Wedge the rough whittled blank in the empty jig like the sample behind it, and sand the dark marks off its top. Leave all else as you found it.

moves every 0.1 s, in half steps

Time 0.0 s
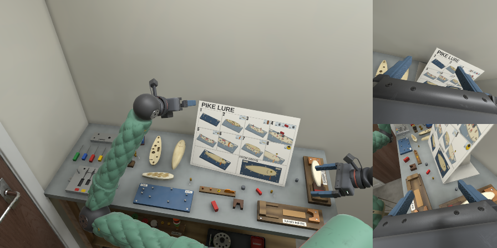C542 R614722409428557538543494590110e723787349 L492675471550552569586464465110e406749394

R501498497 L501496497
R501496497 L501494497
R501490497e498494501 L501488497e500494500
R501480497e497486499 L500480496e500486500
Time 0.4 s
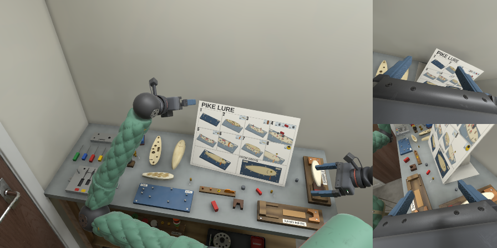C542 R614721410428557538543494590110e723786350 L492674472550552569586464465110e406748394

R501472497e497480499 L502474495e502478499
R500466496e497472499 L502466495e500472500
R500462496e498466501 L501460497e500464500
R501454497e497460503 L501452497e498454501
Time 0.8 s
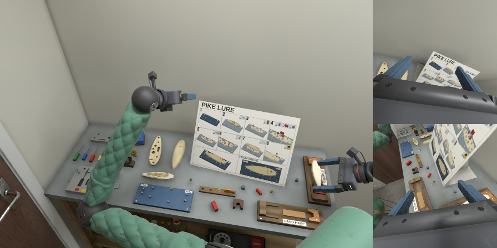C542 R613714409428557538543494590110e723779350 L492667471550552569586464465110e406742394

R501448497e497456508 L501446497e497448499
R501446497e499454507 L501446497e497448499
R501450497e497458503 L501450497e497454499
R501456497e497462499 L500454496e500458500
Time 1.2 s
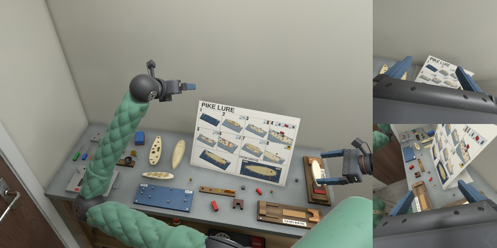C542 R613703409428557538543494590110e723769351 L492656472550552569586464465110e405730394

R501454497e498460501 L502452495e500458500
R503454497e498460501 L503454497e500458500
R503454497e496460502 L501454497e500458500
R501458497e497464499 L501458497e500462500
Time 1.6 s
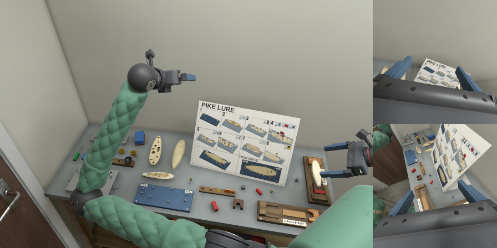C542 R614693409428558538543494590110e723759351 L492646471550552569586464465110e405721394

R501456497e496462502 L500454496e500460500
R501458497e498464501 L500456496e500460500
R501460497e498464501 L503458497e500462500
R501460497e496464502 L503458497e500462500
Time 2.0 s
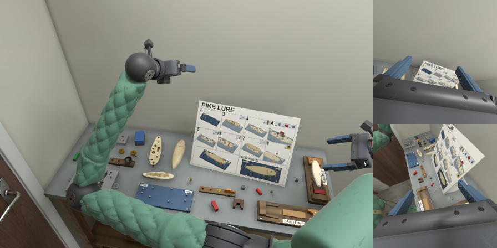C542 R614684410428557538543494590110e723751351 L492637471550552569586464465110e405712394

R500460496e496466502 L500458496e500462500
R500458496e496464502 L500458496e499462498
R501454497e496462502 L501456497e499458498
R501452497e496458502 L503452497e500456500
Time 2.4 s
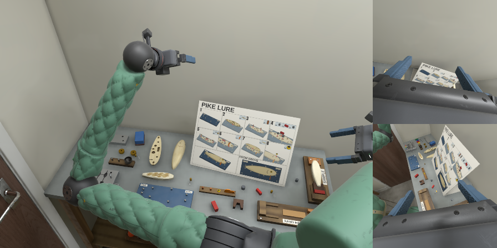C542 R613675410428557538543494590110e723742351 L492629472550552569586464465110e405703394

R503454497e498458501 L502452495e500456500
R503458497e497462499 L502456495e500460500
R501456497e496462502 L501456497e500460500
R500456496e496462502 L501456497e500460500
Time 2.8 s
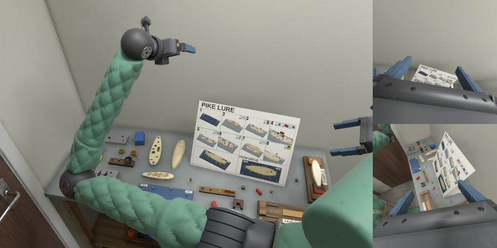C542 R614666410428557538543494590110e723732350 L492619472550552569586464465110e405694394

R500458496e496464502 L500456496e500460500
R501454497e497460503 L500454496e499456498
R501456497e497460503 L502454495e499456498
R503456497e496462502 L503454497e500458500
